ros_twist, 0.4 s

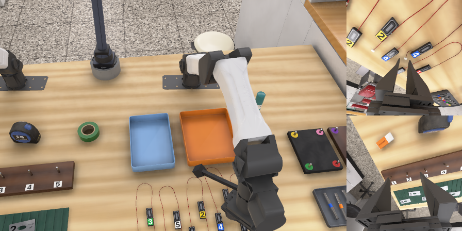R 399 -295 921, -6 -2 -100, -3 100 -2, 75. L 535 371 816, 12 10 -99, -70 72 -1, 22. Camera 834 208 1566, -63 3 -77, 2 100 1

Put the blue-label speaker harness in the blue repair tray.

right_twist: {linear: {x: 0.000, y: 0.000, z: 0.000}, angular: {x: 0.00, y: 0.00, z: 0.00}}
right_gripper: {position: 0.075}
left_twist: {linear: {x: 0.002, y: 0.001, z: -0.001}, angular: {x: 0.00, y: -0.01, z: 0.01}}
left_gripper: {position: 0.002}
